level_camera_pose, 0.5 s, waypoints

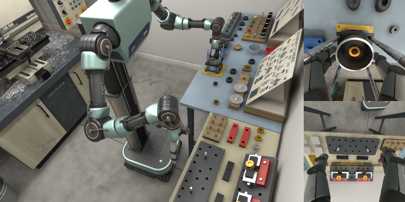R 2 768 433, 12 99 -2, 39 -2 92, 126, tips 0 -75 146, 12 74 147, -12 74 147. L 299 912 1170, 0 100 0, -49 0 -87, 85, tips 0 53 145, 12 -49 147, -12 -49 146. Base. Camera 1866, -11 74 66, 99 15 0
R500692358512599498539498592126t500500500i500500500m500500500 L575728543500600500451500413085t500500500i500500500m500500500 B500500500

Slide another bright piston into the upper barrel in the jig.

R501692358 L575722543500600500451500413094t500503500i500495500m500494500
